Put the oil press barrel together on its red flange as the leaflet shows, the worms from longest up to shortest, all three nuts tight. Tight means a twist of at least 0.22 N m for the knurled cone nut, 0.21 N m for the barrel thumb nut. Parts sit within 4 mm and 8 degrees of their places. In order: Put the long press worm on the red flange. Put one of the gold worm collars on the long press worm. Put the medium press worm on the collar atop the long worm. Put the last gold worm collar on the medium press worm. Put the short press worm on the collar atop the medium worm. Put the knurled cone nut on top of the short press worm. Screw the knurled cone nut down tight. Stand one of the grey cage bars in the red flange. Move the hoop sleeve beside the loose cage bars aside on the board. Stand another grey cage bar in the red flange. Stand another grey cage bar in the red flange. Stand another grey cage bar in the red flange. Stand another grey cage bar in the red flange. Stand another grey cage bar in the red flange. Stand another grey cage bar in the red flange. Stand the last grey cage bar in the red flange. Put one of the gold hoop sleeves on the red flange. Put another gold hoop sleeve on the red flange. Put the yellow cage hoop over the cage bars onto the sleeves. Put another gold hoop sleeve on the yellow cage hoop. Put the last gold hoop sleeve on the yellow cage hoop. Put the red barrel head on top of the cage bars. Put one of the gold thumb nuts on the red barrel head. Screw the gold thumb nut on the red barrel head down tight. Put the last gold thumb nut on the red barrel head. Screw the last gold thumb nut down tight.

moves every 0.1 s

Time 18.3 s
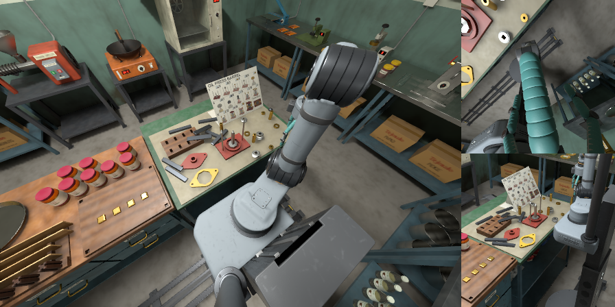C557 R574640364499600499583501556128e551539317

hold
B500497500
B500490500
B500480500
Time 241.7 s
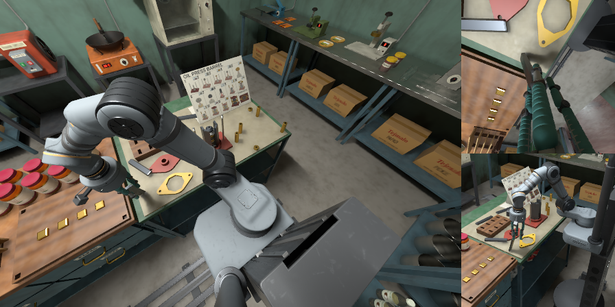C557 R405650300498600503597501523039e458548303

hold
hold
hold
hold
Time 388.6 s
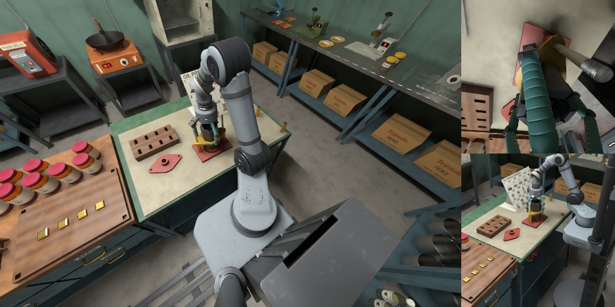C557 R474660382499600499600501507120e501547346

hold
R500498500500500500500
hold
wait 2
R500500500500500500514
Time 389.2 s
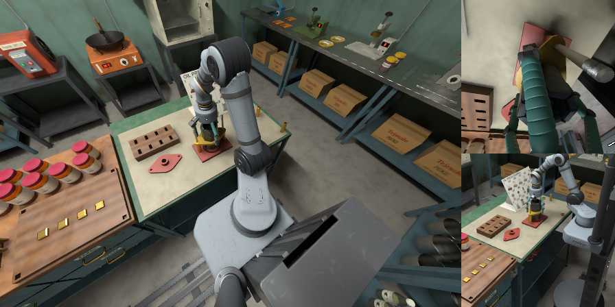C557 R474660382499600499600501507120e501547346

hold
hold
hold
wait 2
R500500499
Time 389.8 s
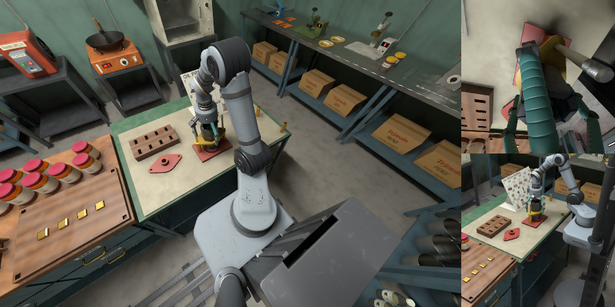C557 R474660382499600499600501507128e501547346

R500495499
R500488500
R500478500
R500469499
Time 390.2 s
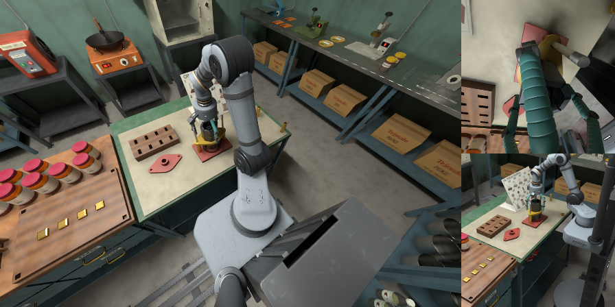C557 R474653382499600499600501507128e503545344

R501461500
R501456500500500499500
R500457500
R500462499
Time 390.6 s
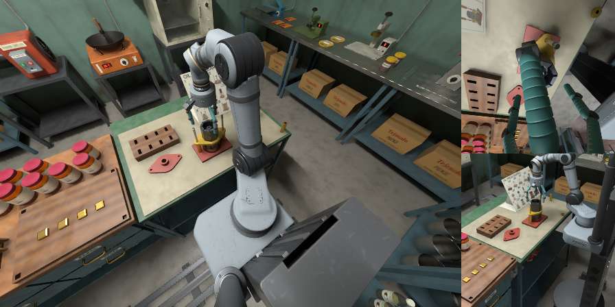C557 R474634382499600500600501507128e507542337

R500472499
R500481500
R500491501
hold
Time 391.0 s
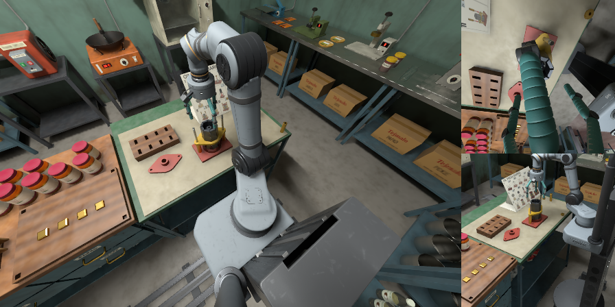C557 R474627382499600500600501507128e508541335

R500500500
hold
hold
B500493500
B500478500
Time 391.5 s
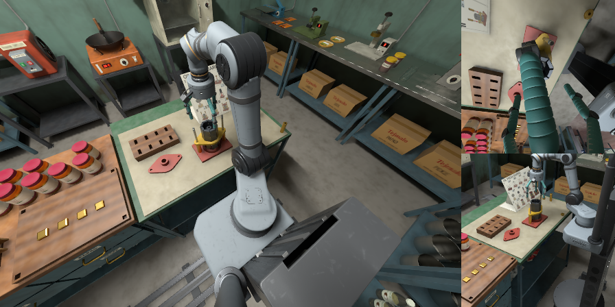C557 R474627382500600500600500507128e508541335

B500463500
B499454500
B499453500
B500462500
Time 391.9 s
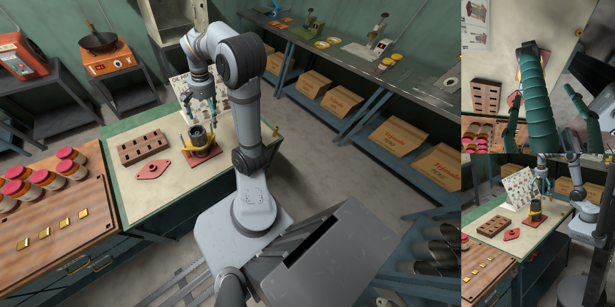C557 R474627382500600499600500507128e507541335

B500477500
hold
hold
hold
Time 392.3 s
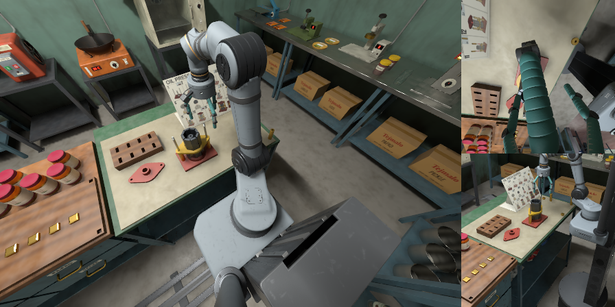C557 R474627382499600499600501507128e508541335

hold
hold
hold
hold
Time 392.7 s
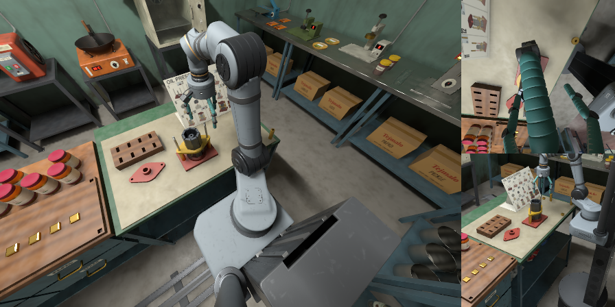C557 R474627382500600499600500507128e507541335

R506503506500500500495
R514506513500500500485
R523509522
R529512529500500500476
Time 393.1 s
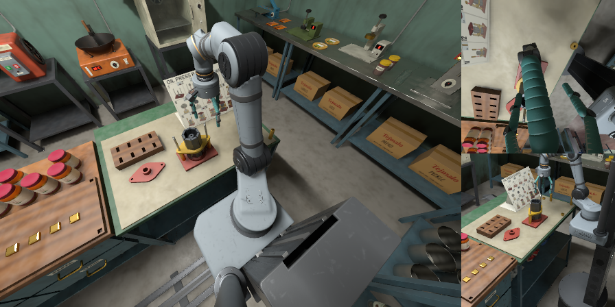C557 R479630387500600499600500507117e509542338

R535515534
R539516538501500500479
R541517540
R541517539501500500479
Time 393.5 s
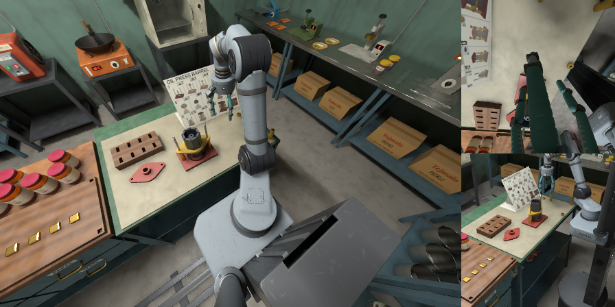C557 R495637403499600499600501507088e514547350

R540517539
R540517540501500499482
R540517540
R540517540501500500479
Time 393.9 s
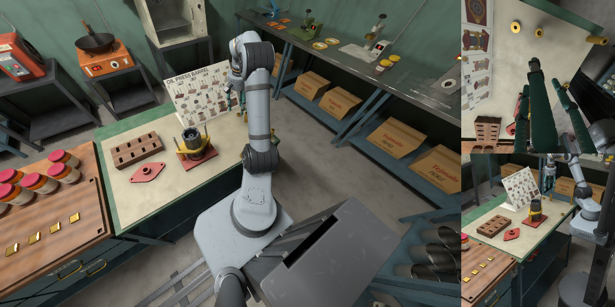C557 R513644421500600499600500507064e521556365

R538516538
R536516535502500499486
R531515530502500499500
R524515525
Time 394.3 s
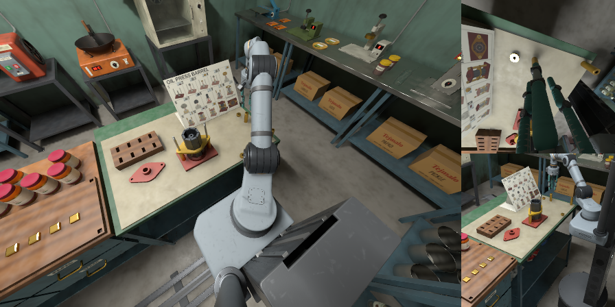C557 R528651435500600499600500507042e528570377

R515514517
R508512510
R503506505
hold
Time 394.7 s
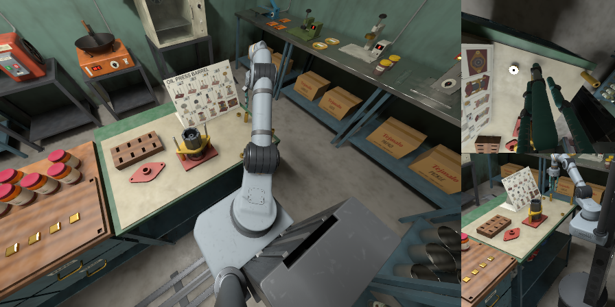C557 R533657440500600499600500507042e530577382

hold
hold
hold
R493504495
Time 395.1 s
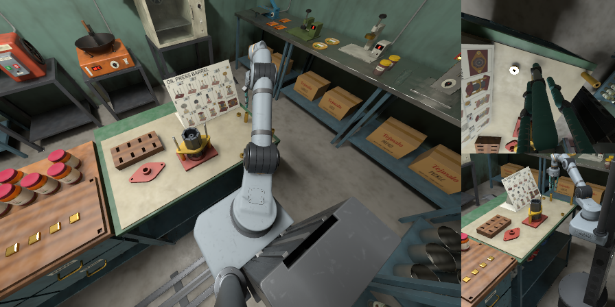C557 R533656440500600500600500507042e530577382

R487507489
R484511487
R485514488
R491518493
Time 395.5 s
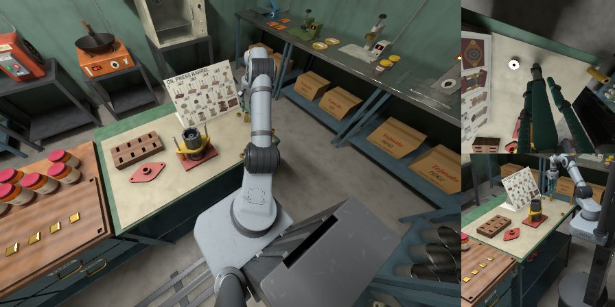C557 R527661436500600500600500507042e527571379

R497518497
R499514499
R500508500
R500504500
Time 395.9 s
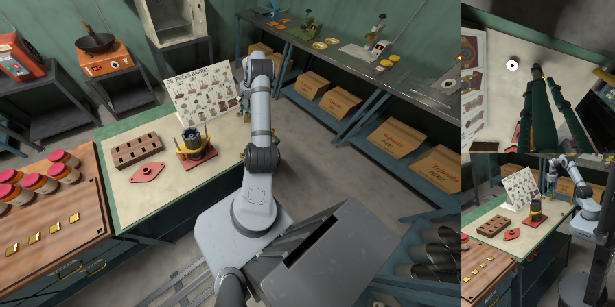C557 R526667435500600500600500507042e527572379

hold
hold
R500500500500500500473
hold
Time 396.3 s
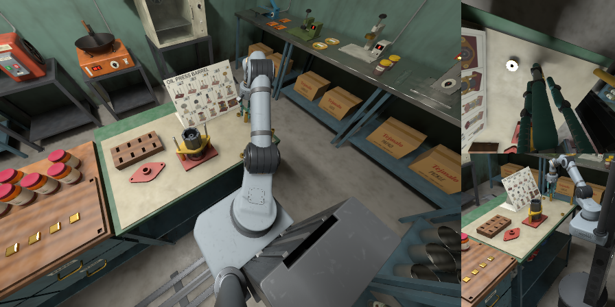C557 R526668435500600500600500507039e527573379

hold
hold
hold
hold
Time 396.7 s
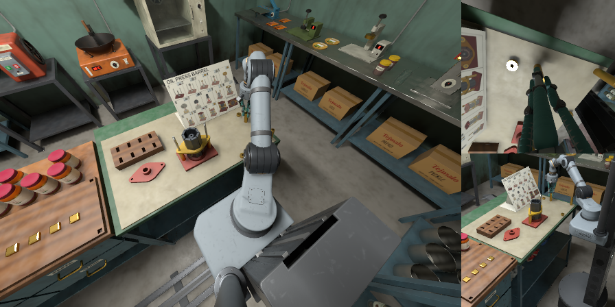C557 R526668435500600500600500507023e527573379

hold
hold
hold
hold
R498491499
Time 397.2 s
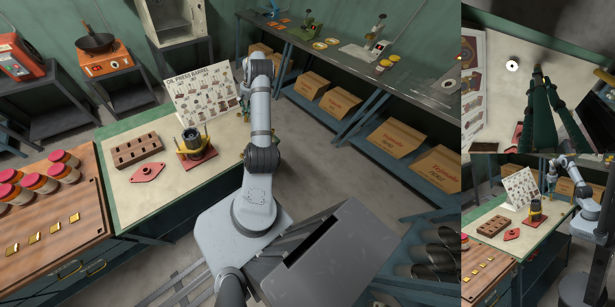C557 R526667435500600500600500507022e527573379

R493482497
R480476491500499500500
R466474485500497500500
R455473482500497500500e478480483
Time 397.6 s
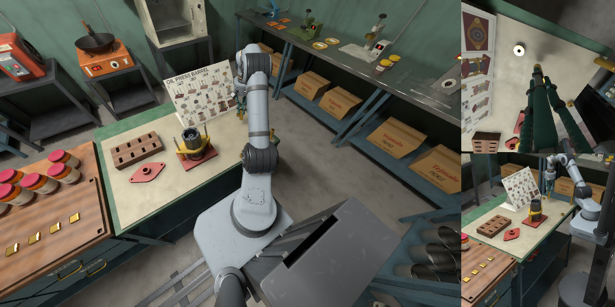C557 R515657430500600501600500510022e522566375

R450472480499497500500e476483482
R450471478499496500500
R450470476499496501500
R452470473499497501500
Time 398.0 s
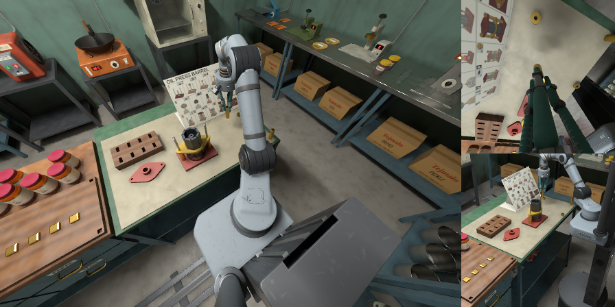C557 R496646421500600500599500514022e512558366

R455470470499497500500
R459471465499496500500
R461471462499496500500
R463471460500497500500
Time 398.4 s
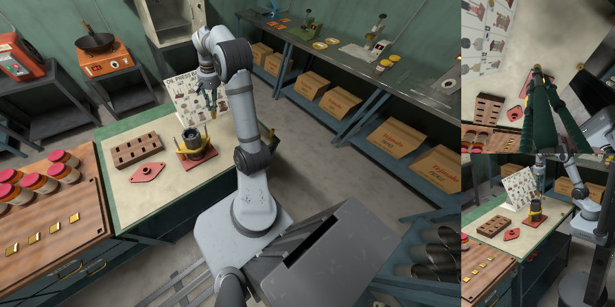C557 R476632405500600500598500520022e504550354

R464471458499497500500
R465471458499496500500
R465471458499496500500
R464471458499497501500
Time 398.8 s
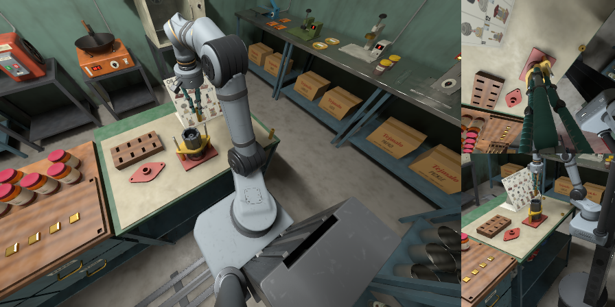C557 R461619386500600500597500525022e499544341

R464471459499497501500
R465472459499496500500
R465474460499496500500
R468482464499497500500
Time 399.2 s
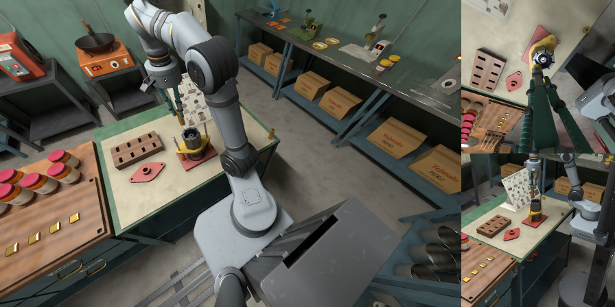C557 R446608369499600499595501530022e493542332

R474491470500498500500
R484502481
R492510491499499500500
R497508498e502501503
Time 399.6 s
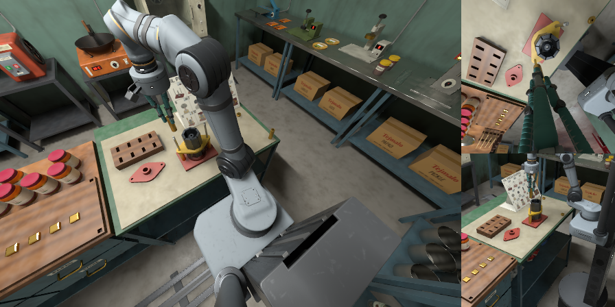C557 R440609361500600499595500532022e489542328

R500503500
R501500500500500501500
hold
R500499500
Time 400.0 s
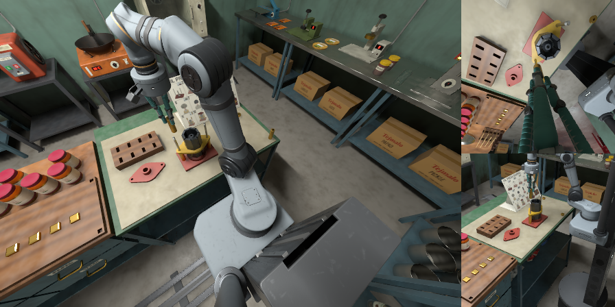C557 R440610361499600499595501532022e490542329

hold
hold
hold
hold
R500502500498500501500
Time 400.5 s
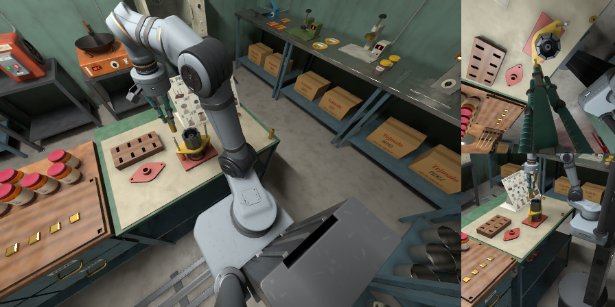C557 R440610361499600499595501532022e490542329

R500504500495500502500
R501505501494500503500
R500504501495500503500
R500504500495500503500
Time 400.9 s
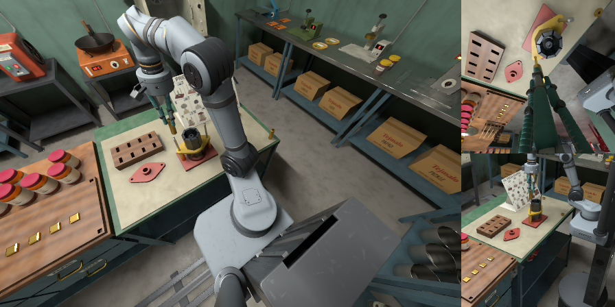C557 R440612361496600491595507532022e490543332

R500504500495499503500
R501505500494500503500
R501505501494500503500
R500504500495500502500
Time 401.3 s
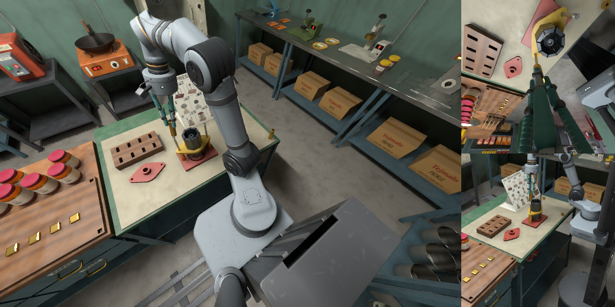C557 R440614362491598482594514531022e491544335

R499504499496500502500
R499502497
R499501496501500500500
R498501494502500499500
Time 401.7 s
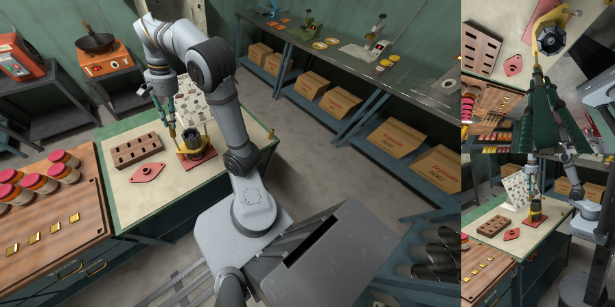C557 R440615360490597480594516531022e491544336

R497502494502500498500
R497502496504500498500
R498501496505500498500
R499501496507500497500
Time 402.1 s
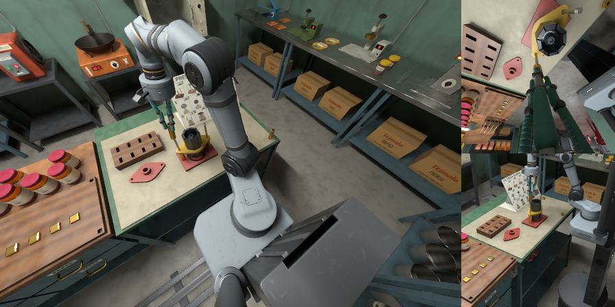C557 R439617359494599487594510532022e491543333

R499502497508500496500
R499504500507500497500
R500504501506500498500
R501504503
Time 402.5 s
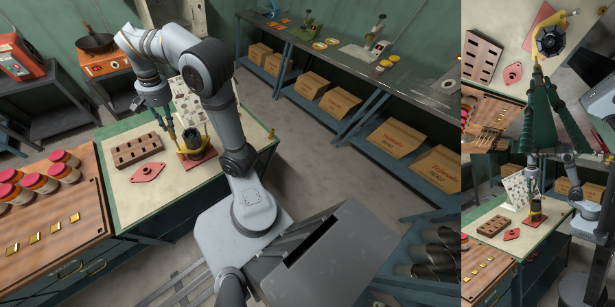C557 R439618358498600496595503532022e490542329

R501505503502500499500
R500505502502500499500
R500504500503500499500
R499503499503500499500
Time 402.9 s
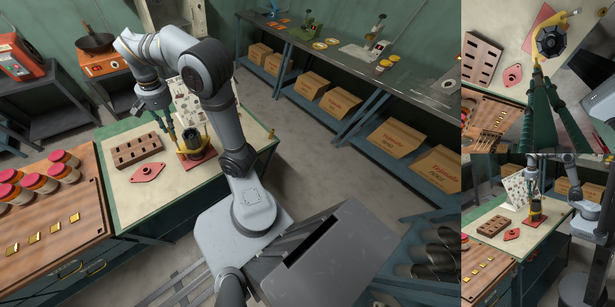C557 R438620357499600499595502532022e490542328

R499502499502499499500
R499501499
R500500499501500500500
hold
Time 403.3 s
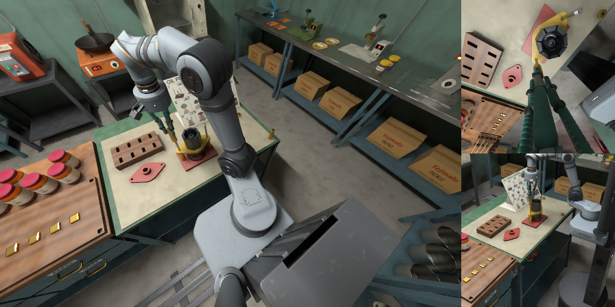C557 R438621357499600501594500533022e490542327

R500499500
R500501500
R500508500
R500516500
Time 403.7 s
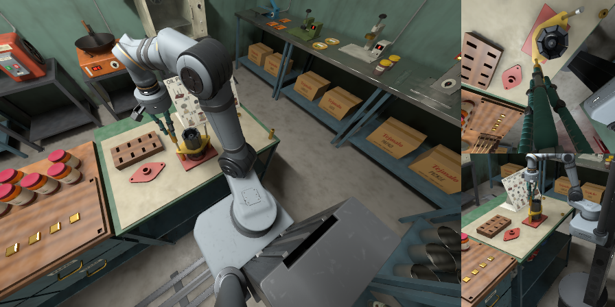C557 R438624357499600501594500533022e490542327

R500526500
R500531500499500500500
R499529500
R500523500
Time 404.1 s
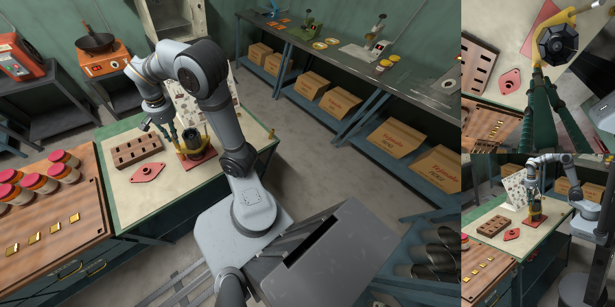C557 R438636357500600500595500533022e487543329

R500515499
R500509500
R500506500
R500505500
